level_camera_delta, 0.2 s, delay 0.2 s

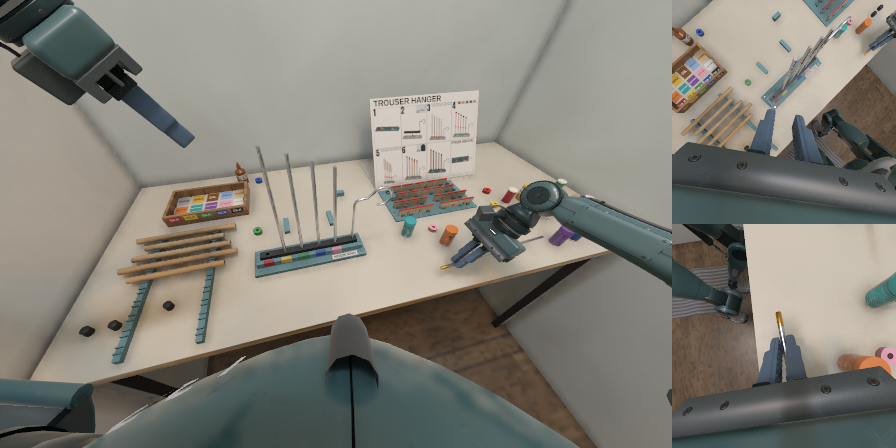R 304 460 321, -49 87 -9, -31 -7 95, 7. L -206 123 286, 29 90 32, 74 0 -68, 24. Base. Head 3 46. Camera 1289, 0 72 70, 100 0 0

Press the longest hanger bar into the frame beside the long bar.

R458471502529478504493 L500500500 B500500500 E501500
